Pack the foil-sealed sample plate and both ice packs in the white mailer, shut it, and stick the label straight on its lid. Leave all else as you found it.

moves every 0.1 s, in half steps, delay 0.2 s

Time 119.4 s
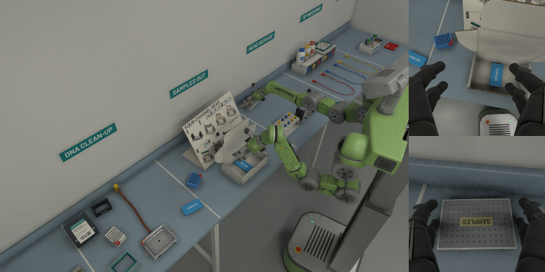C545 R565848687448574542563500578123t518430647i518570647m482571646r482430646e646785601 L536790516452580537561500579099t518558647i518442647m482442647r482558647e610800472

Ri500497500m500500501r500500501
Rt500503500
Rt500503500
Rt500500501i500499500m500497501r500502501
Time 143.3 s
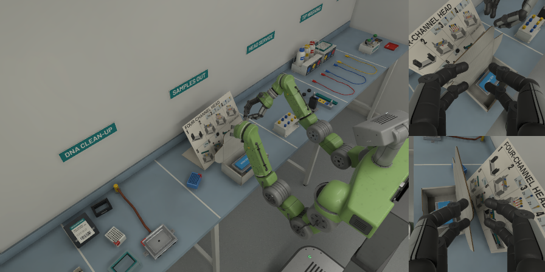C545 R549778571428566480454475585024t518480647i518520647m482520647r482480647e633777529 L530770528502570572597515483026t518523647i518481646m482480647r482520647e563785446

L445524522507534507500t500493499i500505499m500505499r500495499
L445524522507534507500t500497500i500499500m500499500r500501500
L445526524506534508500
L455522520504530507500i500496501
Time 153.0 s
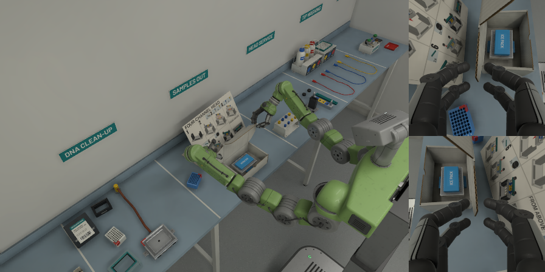C545 R561811581441574467440487579017t518484647i518517647m482517647r482483647e636783536 L501811525537574556574513434017t519516647i518483647m482483647r482518646e540783447

R491508486501502501500t500505500i500495500m500495500r500505500 L511508508503496500500t500495500i500505500m500505500r500496500
R500502492500508500500t500505500i500494500m500495500r500505500 L507504499501492499500t500495500i500505500m500505500r500496500
R508498489499520501500t500505500i500494500m500495500r500505500 L511500491501480499500t500495500i500505500m500505500r500496500e518540487
R514500483497532503500t500505500i500494500m500495500r500505500 L517498486500468497500t500495500i500505500m500505500r500496500e532558479
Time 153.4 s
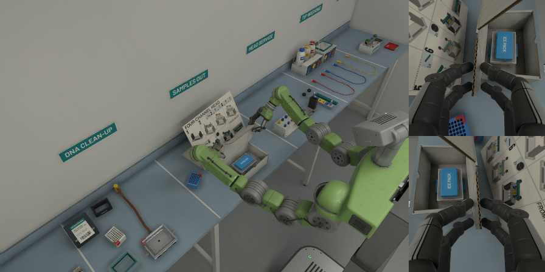C545 R558814579440574469442487580006t518490647i518511647m482512647r482488647e636786534 L504814528536574558576513436006t519510647i518488647m482488647r482514646e542787447

R515500479496536501500t500505500i500494500m500499500r500505500 L523498483501464496500t500495500i500505500m500501500r500496500e539560474
R514498477496538501500t500502499i500496498m500496498r500503499 L523498486503464497500t500500499i500501499r500495500e541552476
R511500477494538503500t500507496i500490495m500489495r500508496 L523500489504462496500t500500499i500500499m500501499r500495500e541548479
R508502477496538504500t500511494i500484491m500481491r500513493e508524477 L521502490504462493500r500495500e539546480
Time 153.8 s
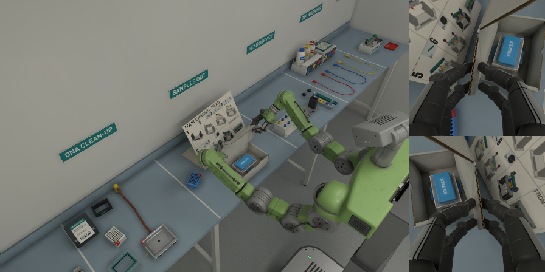C545 R560814575433572484464488593000t518492648i518508648m482512648r482494647e640799525 L507814525521572566590513457001t519508648i518491648m482488648r482509646e551800442

R507502479496536504500t500513494i500484492m500480491r500513493 L521502493504462493500t500494498i500507497m500510496r500496498e540542483
R506502477494538506500t500512494m500481491r500511494e508522474 L521502493503464494500t500489496i500514495m500517493r500491495e540538486
R504502476494538506500 L523502494504464493500t500486494i500518492m500522490r500488492
R501504476494538509500m500482492 L523504497506462494500r500489494
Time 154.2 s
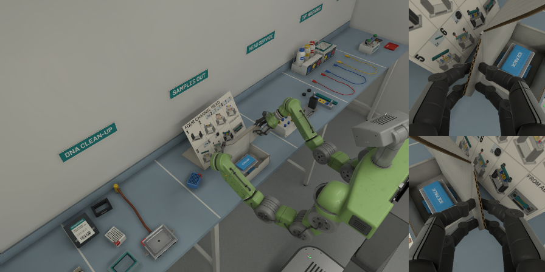C545 R562814572429570500492491599000t518493647i518507647m482510647r482496645e645807515 L511814524505570571598509485000t518508647i518492646m482488647r482503645e560809437

R498504476494538509500 L523504500507462493500
R497504477493536507500 L523504503507464493500m500518492
R494504477493536507500 L521504504507464493500
R494504477493536510500 L523504506507464493500
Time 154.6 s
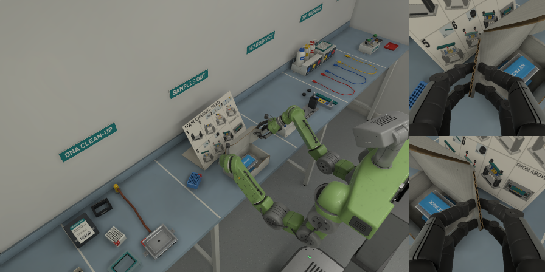C545 R563815568428567518520495598000t518493646i518507647m482509646r482496645e647814505 L515814523487567573599505513000t518507647i518493646m482490646r482503644e569816434

R493504479494536511500 L523506506508464491500
R493504479493536510500 L523506508510464493500
R490504479493536510500 L521504510510464493500
R489504480494536511500 L521504510510464493500
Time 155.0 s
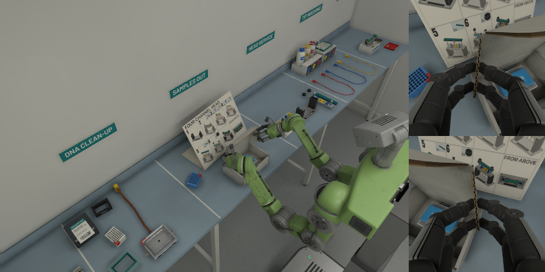C545 R562815564431564534546502589000t518493646i518507647m482509646r482495645e649818497 L518815524471564571592498539000t518507647i518493646m482490646r482504645e578820432

R487504482494536511500 L518504510510464493500
R489504483493536513500 L518504513510464493500m500516493r500487493
R487504485493536513500 L517504514510466493500
R487504485496532513500 L517506511511468494500
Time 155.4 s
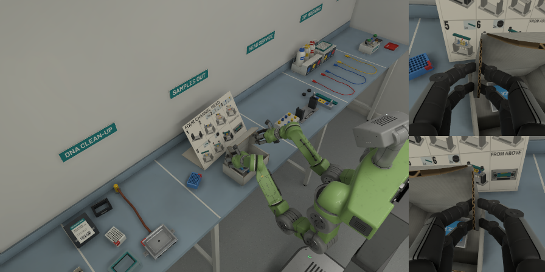C545 R560816561438561549568511573000t518493646i518507646m482508646r482494645e649821491 L521815525455561566577490563000t518507647i518493646m482490646r482504645e584822432

R494512483506522517500 L518512504517476503500
R504518482516512521500m500485493 L520520494523488514500
R513526479523504525500 L521528487526496522500
R514530480528500525500 L518532484526500525500
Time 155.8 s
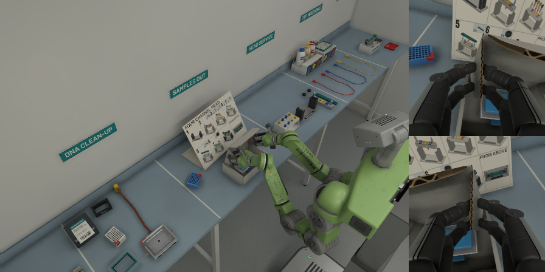C545 R559817558441552562578518560000t518493646i518507646m482508646r482494645e652825484 L524817525442551564565482574000t518507647i518493646m482491646r482505645e590827428

R515530484530498521500 L514534486523504528500
R515530487533496515500 L511534486517506531500
R514528491534494505500 L507532484506506534500
R514522494534492497500 L501526484497506534500
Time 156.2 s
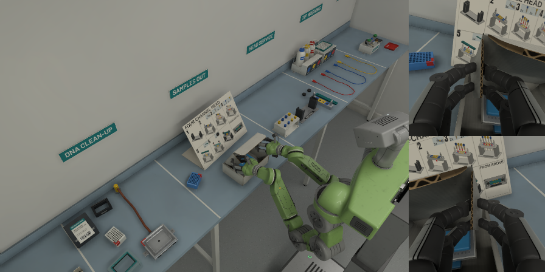C545 R563822555434528570575516564000t518493646i518507646m482508646r482494645e666834476 L527822522435527571570484570000t519507647i518493646m482491646r482505645e598835413

R508514497524494496500 L500518492496504521500i500515493m500515494r500486492
L500512497497502509500
R499502499i500483492m500486494r500514494
R499502499
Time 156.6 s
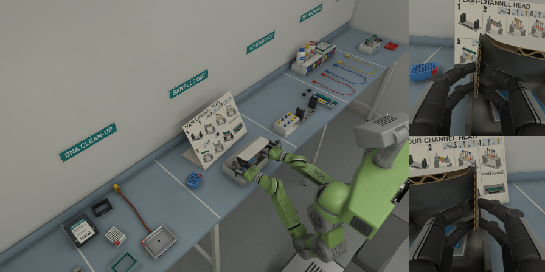C545 R565825555432517571573505568000t518494646i518507647m482508646r482494645e671836473 L527824520434517573573496568000t519506647i518493646m482491646r482505645e600837408

Rt500509496i500487494m500490496r500511496
R499502499501500499500t500503499i500495499m500496499r500504499
R500502500503500497500t500499500i500501500m500501500r500499500
R500502500504498496500t500499500i500501500
R501500499t500501499i500499499m500499499r500501499
